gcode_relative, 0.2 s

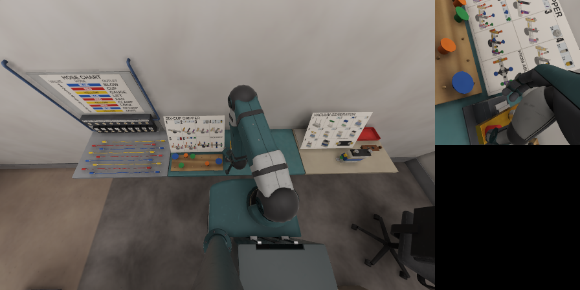R 400 91 121, 16 -21 -97, 83 55 2, 60, tips 15 9 124, 24 84 126, 6 84 125. Head 0 62. Camera 4 173 1037, 47 0 -88, 0 -100 0

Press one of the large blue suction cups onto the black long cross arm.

G91 G1 X1.5 Y30.4 Z-21.6 A5.4 B3.7 C-4.1 S59.9
